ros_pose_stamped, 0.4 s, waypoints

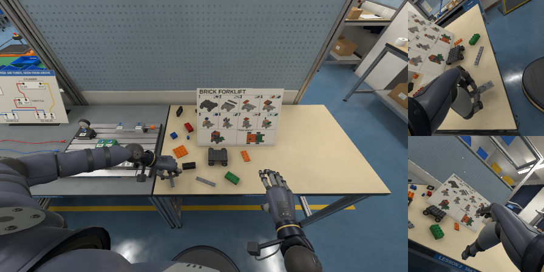R 389 -120 966, 62 17 -77, 74 20 64, 96, tips 15 -12 123, 21 106 124, 4 106 125, -13 107 122, -28 104 102. L 410 250 822, -9 -5 -99, -52 85 0, 4, tips 18 -33 106, 18 -59 108, 6 -45 62, -10 -42 56, -22 -42 51. Base. Head 15 50. Camera 125 20 1508, 63 17 -76, 26 -97 0
right_pose: {position: {x: 0.3886, y: -0.1202, z: 0.9655}, orientation: {x: 0.571, y: 0.746, z: 0.271, w: 0.207}}
right_gripper: {position: 0.0960}
right_thumb: {thumb_x: 0.0149, thumb_y: -0.0121, thumb_z: 0.1231}
right_index: {index_x: 0.0211, index_y: 0.1057, index_z: 0.1242}
right_middle: {middle_x: 0.0040, middle_y: 0.1064, middle_z: 0.1253}
right_ring: {ring_x: -0.0125, ring_y: 0.1067, ring_z: 0.1216}
right_little: {little_x: -0.0282, little_y: 0.1044, little_z: 0.1022}
left_pose: {position: {x: 0.4102, y: 0.2495, z: 0.8224}, orientation: {x: 0.269, y: -0.962, z: 0.014, w: 0.052}}
left_gripper: {position: 0.0041}
left_thumb: {thumb_x: 0.0181, thumb_y: -0.0329, thumb_z: 0.1064}
left_index: {index_x: 0.0184, index_y: -0.0592, index_z: 0.1078}
left_middle: {middle_x: 0.0064, middle_y: -0.0447, middle_z: 0.0624}
left_ring: {ring_x: -0.0099, ring_y: -0.0420, ring_z: 0.0562}
left_little: {little_x: -0.0220, little_y: -0.0421, little_z: 0.0506}
base: {forward: 0.0000, left: 0.0000, turn_left: 0.000}
head: {pan: 0.258, tilt: 0.865}

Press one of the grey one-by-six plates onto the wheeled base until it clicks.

right_pose: {position: {x: 0.3889, y: -0.1202, z: 0.9656}, orientation: {x: 0.571, y: 0.746, z: 0.272, w: 0.207}}
right_thumb: {thumb_x: 0.0149, thumb_y: -0.0120, thumb_z: 0.1231}
right_index: {index_x: 0.0211, index_y: 0.1056, index_z: 0.1243}
right_middle: {middle_x: 0.0039, middle_y: 0.1063, middle_z: 0.1253}
right_ring: {ring_x: -0.0126, ring_y: 0.1067, ring_z: 0.1216}
right_little: {little_x: -0.0282, little_y: 0.1043, little_z: 0.1022}
left_pose: {position: {x: 0.4421, y: 0.2048, z: 0.8557}, orientation: {x: 0.414, y: -0.908, z: 0.021, w: 0.053}}
left_gripper: {position: 0.0000}
left_thumb: {thumb_x: 0.0186, thumb_y: -0.0384, thumb_z: 0.1038}
left_index: {index_x: 0.0195, index_y: -0.0531, index_z: 0.1042}
left_middle: {middle_x: 0.0064, middle_y: -0.0447, middle_z: 0.0623}
left_ring: {ring_x: -0.0100, ring_y: -0.0419, ring_z: 0.0564}
left_little: {little_x: -0.0215, little_y: -0.0417, little_z: 0.0508}
